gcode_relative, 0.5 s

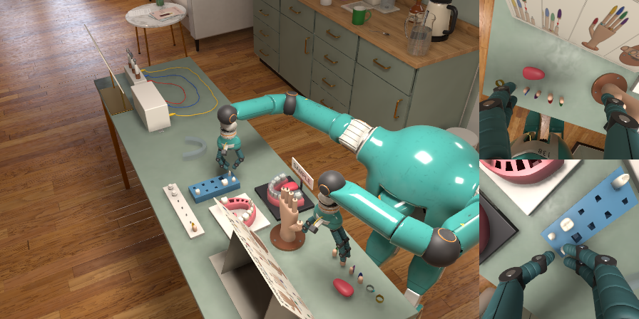R 315 -619 915, 1 0 -100, 57 -82 0, 13, tips 0 -16 145, 12 14 146, -12 14 146. L 431 -86 989, 0 0 -100, 0 -100 0, 126, tips 0 75 145, 12 -74 147, -12 -74 147. Base. Camera 1205 396 2039, -53 -57 -63, -71 70 -4

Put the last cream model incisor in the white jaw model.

T1 G91 G1 X-6.9 Y-11.4 Z-19.8 A0.2 B0.3 C1.6 S12.7
